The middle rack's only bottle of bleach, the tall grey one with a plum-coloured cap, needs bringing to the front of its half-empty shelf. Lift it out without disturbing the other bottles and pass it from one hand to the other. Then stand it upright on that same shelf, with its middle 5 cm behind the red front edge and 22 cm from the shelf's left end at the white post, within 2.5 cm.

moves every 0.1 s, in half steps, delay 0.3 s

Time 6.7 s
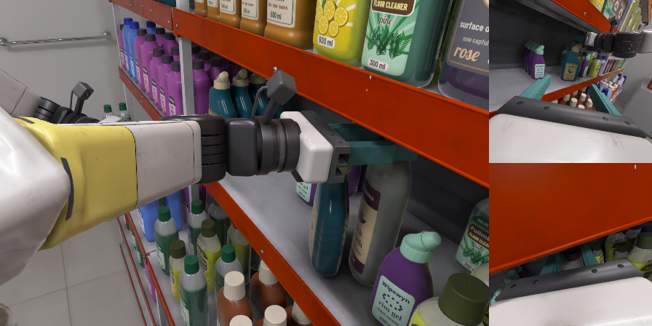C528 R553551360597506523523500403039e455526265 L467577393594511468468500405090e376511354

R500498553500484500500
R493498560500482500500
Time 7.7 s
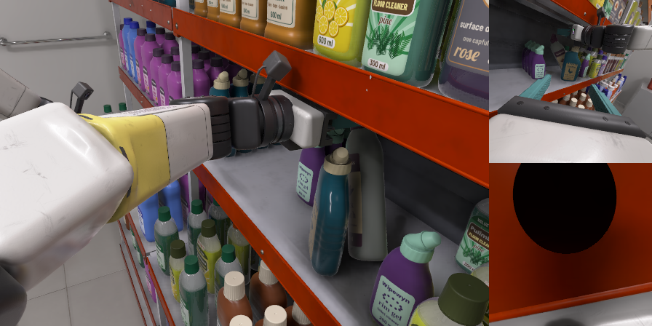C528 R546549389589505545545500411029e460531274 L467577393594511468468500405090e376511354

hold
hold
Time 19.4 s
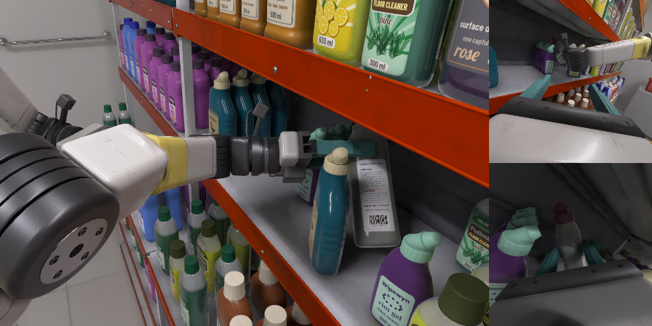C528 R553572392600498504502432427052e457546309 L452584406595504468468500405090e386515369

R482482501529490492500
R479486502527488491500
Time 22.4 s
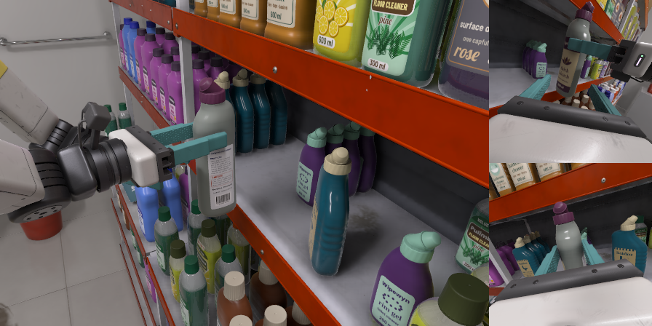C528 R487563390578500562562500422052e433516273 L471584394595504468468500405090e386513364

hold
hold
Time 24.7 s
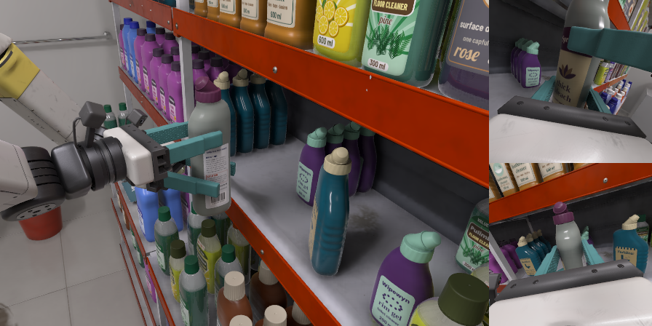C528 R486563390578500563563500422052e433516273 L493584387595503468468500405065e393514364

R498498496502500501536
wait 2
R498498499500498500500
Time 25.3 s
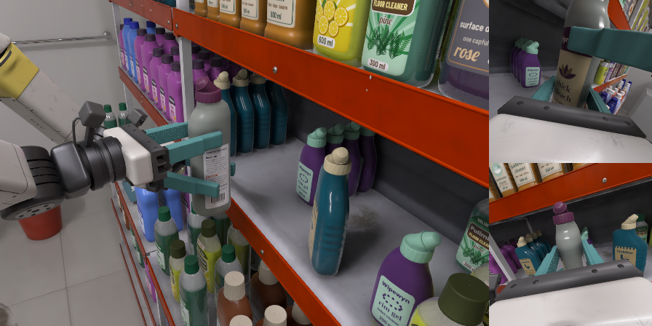C528 R486563390578500563563500422060e433516273 L493584387595504468468500405064e392514364

R498498496
hold
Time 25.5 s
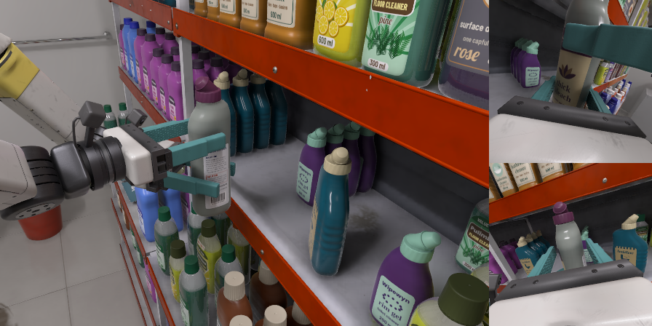C528 R486563390578500563563500422088e433516272 L493584387595503468468500405064e393514364

R493498492
R485498486 L498498499
R475498473501502498500 L501500506
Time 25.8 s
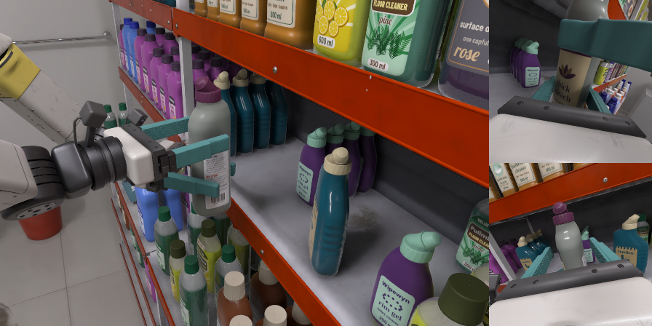C528 R486563390577500563563500423088e433516272 L493584387595503468468500405064e393514364

R463498457501504498500 L504504515500498500500
R457498440500506500500 L507510530500494500500
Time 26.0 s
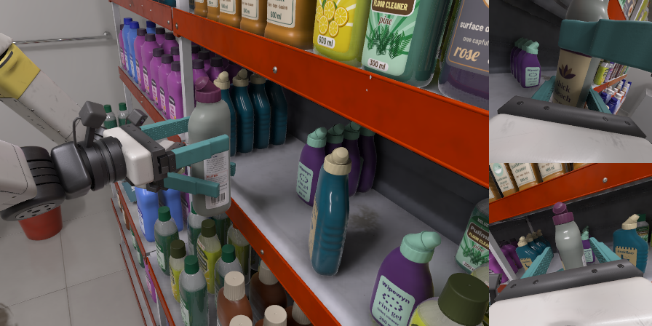C528 R485563390577500563563500423088e432515271 L493584387595503468468500405064e393514364

R461498428500510500500 L511512548500490500500
R471500425500516500500 L517512568500488500500
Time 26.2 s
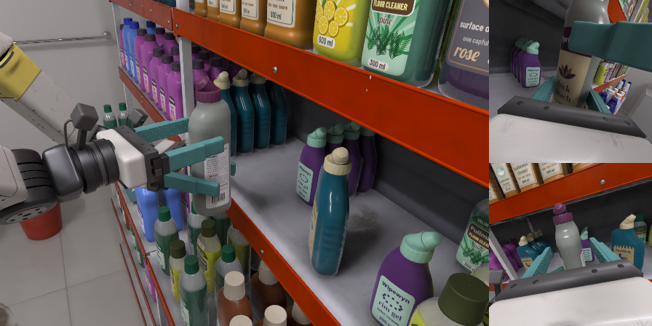C528 R482563386578500563563500422088e428514269 L494584388595503468468500405064e394515365

R483498427500518500500 L520510580500486500500
R490498437500516500500 L523504585500484500500
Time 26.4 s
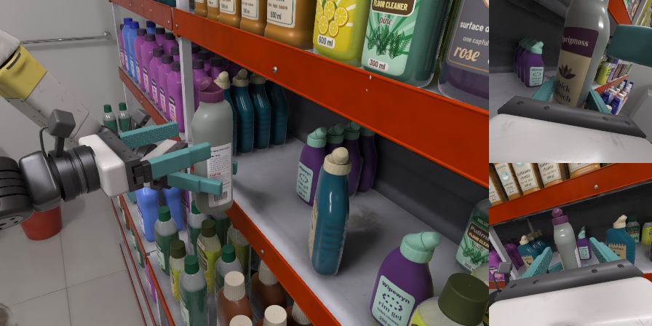C528 R477562379580500561561500420088e422511265 L495586393595503470470500404064e397516368

R497498455500512500500 L522500587500482500500
R499500474500508500500 L519498584501482498500
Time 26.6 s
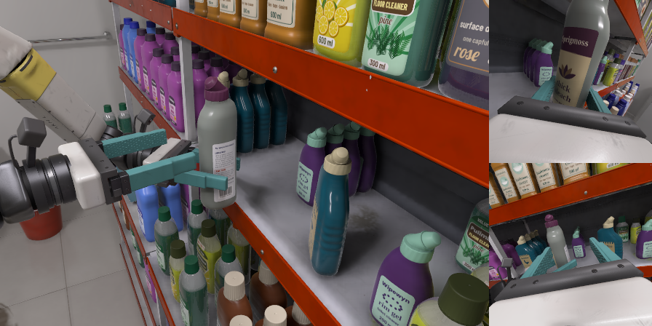C528 R474563369584500554554500416088e417510262 L498587404597503476476500403064e400518372

R498498489 L519498577501484498500
L516502565500488500500
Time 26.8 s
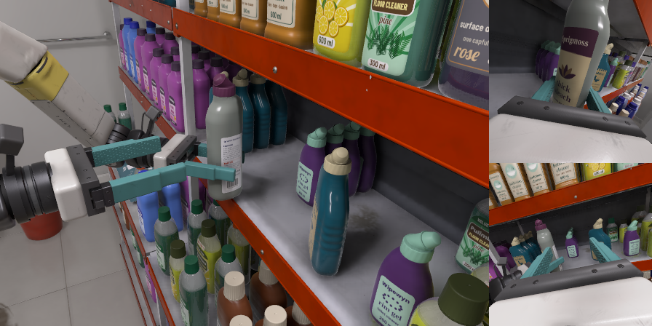C528 R474563365586500551551500414088e414510260 L500588411598504480480499402064e403520374

L511508548500490500500
L505512529
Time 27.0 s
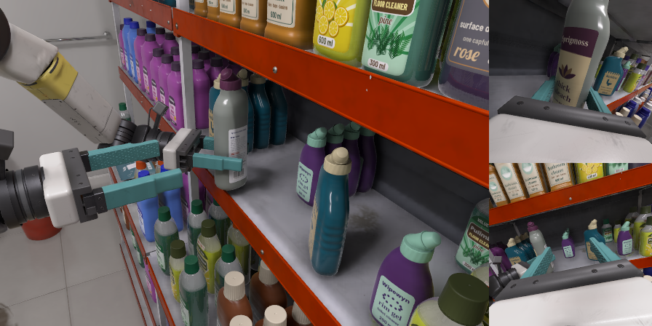C528 R474563363587500549549500413088e414510259 L502588421599503487487500401064e406522377

L503514512500496500500
L500512503
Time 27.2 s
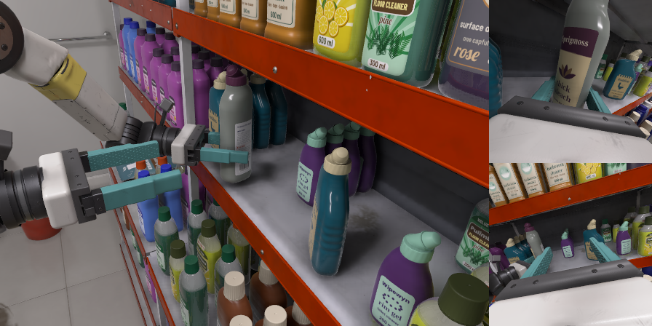C528 R474563363587500549549500413088e414510259 L504588428599503491491500400064e408524379

L498508496
L498504496
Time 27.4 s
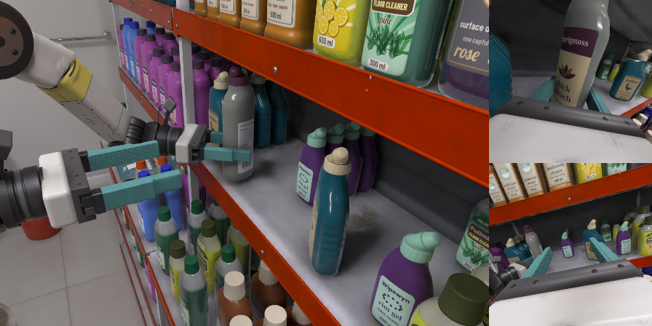C528 R474563363587500549549500413088e414510259 L505590431600503492492500400064e409525381

hold
hold
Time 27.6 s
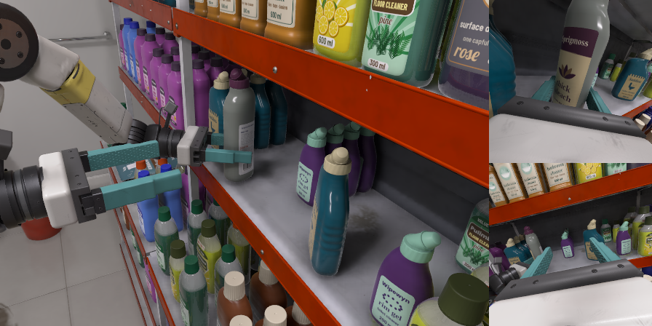C528 R474563363587500549549500413088e414510259 L505592431600503493493500400064e409526381

L500498497500500500500
hold
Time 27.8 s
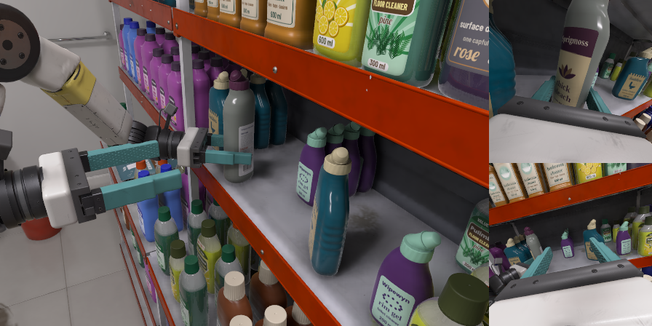C528 R474563363587500549549500413088e414510259 L505592431600504493493500400064e409526381

hold
L497498498
L497498498500500500528
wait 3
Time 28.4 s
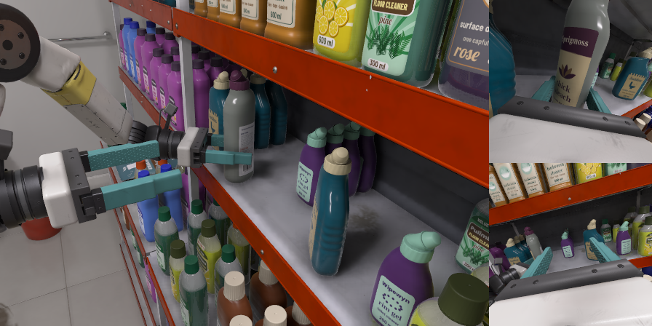C528 R474563363587500549549500413088e414510259 L505592431600504493493500400064e409526381

hold
hold
hold
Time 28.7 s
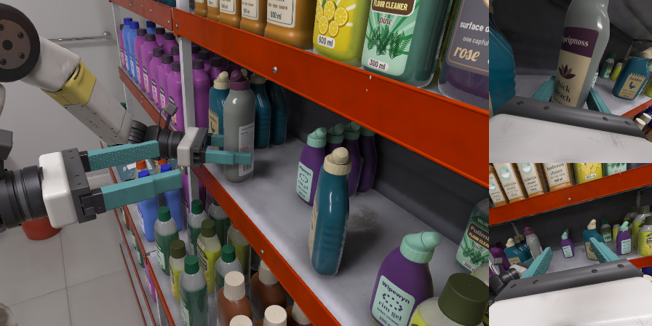C528 R474563363587500549549500413088e414510259 L505592431600504493493500400081e409526381

hold
hold
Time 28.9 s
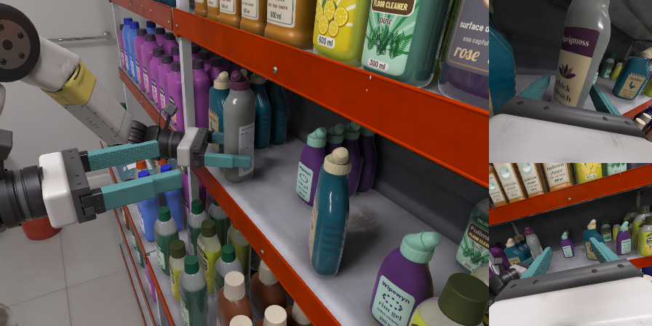C528 R474563363587500549549500413088e414510259 L505592431600504493493500400092e409526381

L487498498
L470496497
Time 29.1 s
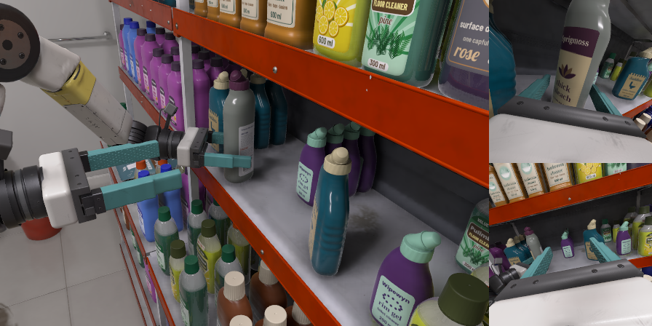C528 R474563363587500549549500413088e414510259 L505592431600504493493500400092e409526381

L444492501
L422490504
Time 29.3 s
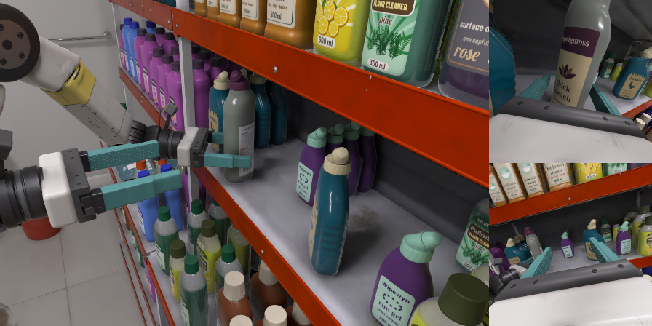C528 R474563363587500549549500413088e414510259 L504592431600504493493500400092e409526381

L404488505
L399488504
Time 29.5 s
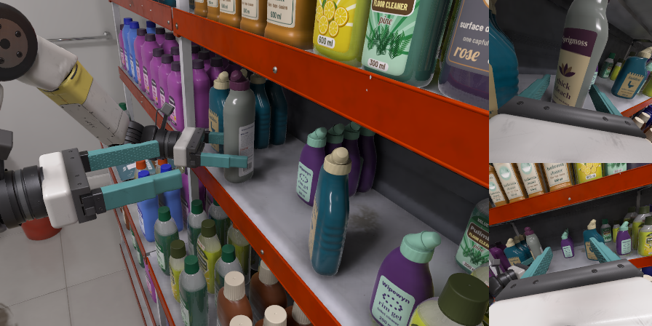C528 R474563363587500549549500413088e414510259 L500592431600504493493500400092e406524381

L408488503
L423490502
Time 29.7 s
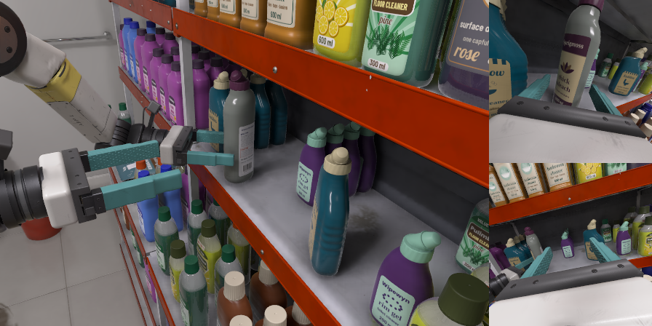C528 R474562363587500549549500413088e414510259 L490591432600504494494500400092e402523380

L446494502
L471496498
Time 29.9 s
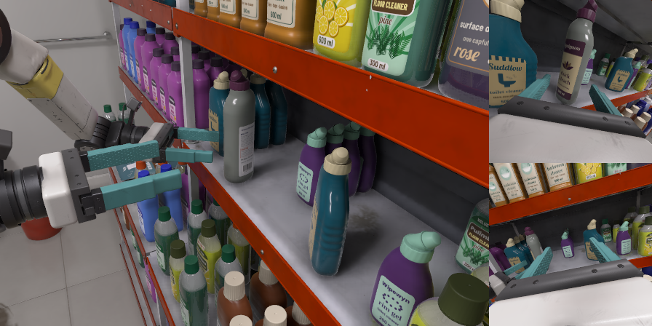C528 R474562363587500549549500413088e414510259 L479589433600504494494500400092e397521379

L488496499
hold
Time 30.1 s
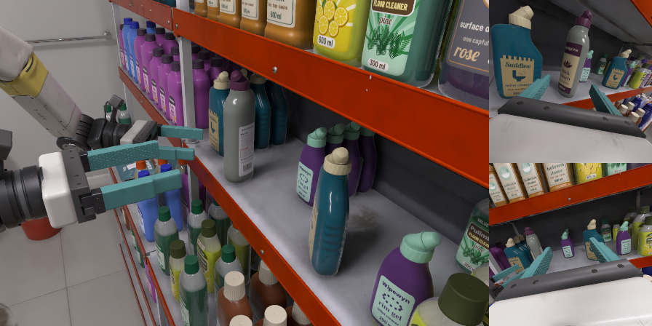C528 R474562363587500549549500413088e414510259 L472589433600504494494500400092e395521379

hold
hold
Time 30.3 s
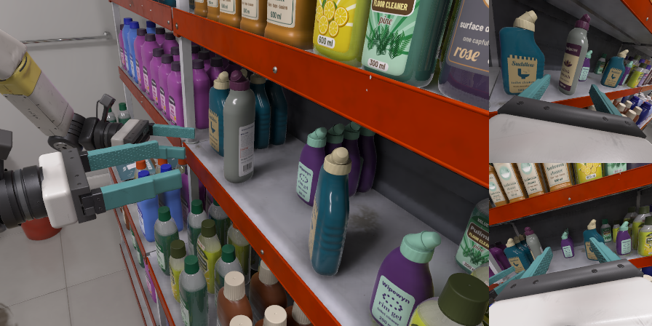C528 R474563363587500549549500413088e414510259 L470589433600504493493500400092e395521379

L498498496
hold
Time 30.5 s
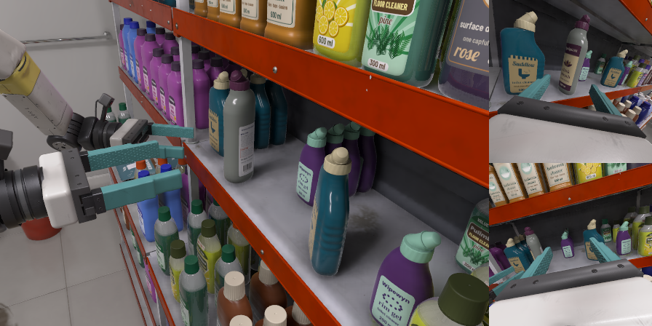C528 R474563363587500549549500413088e414510259 L470588434600504493493500400092e395521379

hold
hold
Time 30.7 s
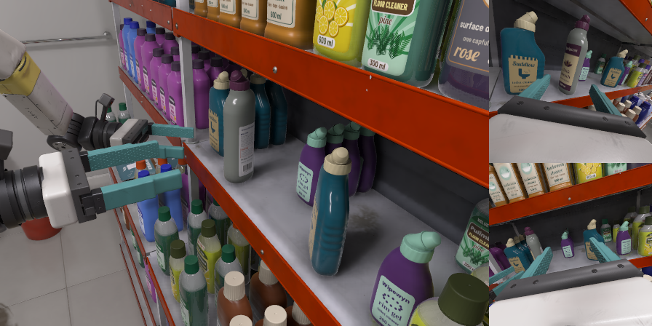C528 R474563363587500549549500413088e414510259 L469588433600504493493500400092e395521379

hold
hold
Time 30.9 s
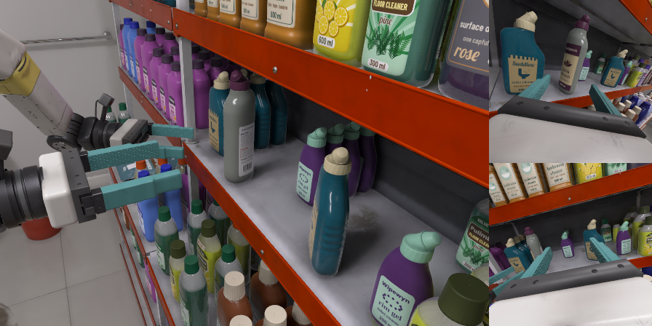C528 R474563363587500549549500413088e414510259 L469588433600504493493500400092e395521379

hold
hold
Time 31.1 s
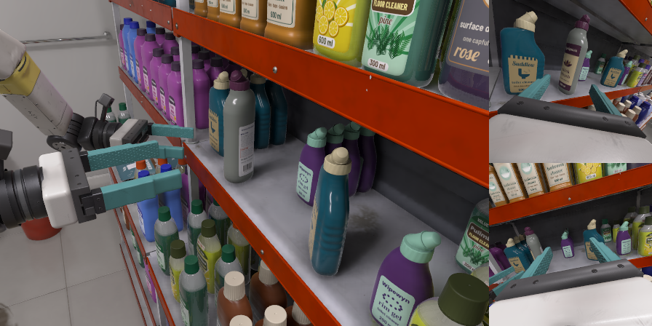C528 R474563363587500549549500413088e414510259 L469588433600504493493500400092e395521379

done
